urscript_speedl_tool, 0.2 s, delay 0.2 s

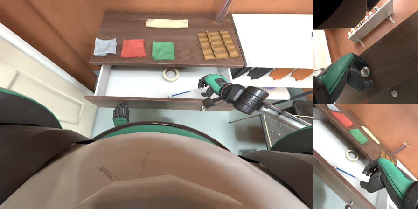R 212 449 231, -3 99 14, -19 -14 97, 22, tips 15 28 124, 21 65 125, 4 65 125, -12 66 122, -27 68 109. L -184 600 185, 3 34 94, -2 94 -34, 50, tips 15 -14 124, 21 -79 125, 4 -79 125, -13 -79 121, -28 -82 109. Base. Head 6 66. Camera 642, -1 94 33, 100 1 0

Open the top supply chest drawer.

speedl(in_tool([-0.013, 0.000, 0.000, 0.02, 0.00, 0.00]), a=5) # right
rq_move(195) # right
set_thumb([0.000, 0.000, 0.000]) # right
set_index([0.000, 0.000, 0.000]) # right
set_middle([0.000, 0.000, 0.000]) # right
set_ring([0.000, 0.000, 0.000]) # right
set_little([0.000, 0.000, 0.000]) # right
speedl(in_tool([-0.008, 0.015, -0.092, 0.09, 0.03, -0.03]), a=5) # left
rq_move(145) # left
set_thumb([0.000, -0.034, 0.000]) # left
set_index([0.000, 0.064, 0.000]) # left
set_middle([0.000, 0.034, 0.000]) # left
set_ring([0.000, 0.032, 0.001]) # left
set_little([0.005, 0.028, 0.000]) # left
set_base([0.000, 0.000, 0.00])
set_head([0.00, 0.00])
